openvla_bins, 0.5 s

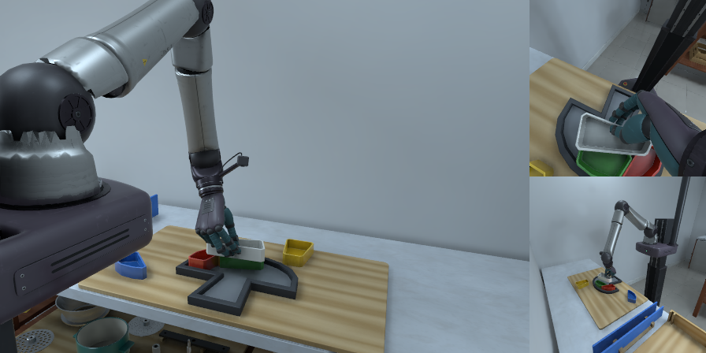R -72 170 915, 43 84 34, -23 46 -85, 1, tips 15 39 124, 24 53 126, 6 56 125, -10 43 56, -22 41 51. Base. Camera 501, 3 -97 -25

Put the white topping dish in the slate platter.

129 134 128 129 133 130 0 128 128 128 128 128 128 128 128 128 128 128 128 128 128 128 128 128 128
